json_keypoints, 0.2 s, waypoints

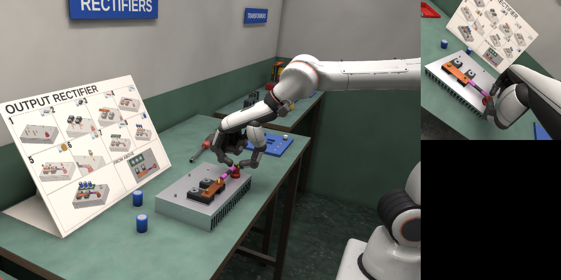R 486 153 72, 0 -1 -100, 99 13 0, 3, tips 24 49 155, 25 85 157, 9 62 103, -14 58 91, -31 56 80. Base. Camera 155 950 476, 43 -83 -36, -88 -48 6
{"arm": {"points": [486.1, 154.6, 192.4, 474.6, 151.3, 72.4, 497.2, 154.4, 72.4], "thumb": [24.5, 49.0, 154.7], "index": [25.4, 84.6, 156.7], "middle": [9.3, 61.8, 102.8], "ring": [-14.4, 58.0, 91.5], "little": [-30.6, 56.4, 80.0]}, "base": [0.0, 0.0, 0.000]}

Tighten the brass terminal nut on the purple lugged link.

{"arm": {"points": [486.2, 152.7, 193.2, 474.9, 148.9, 73.2, 498.1, 156.1, 73.2], "thumb": [24.5, 47.7, 154.8], "middle": [8.3, 61.7, 105.1], "ring": [-14.3, 57.4, 93.3], "little": [-30.1, 56.7, 81.1]}}
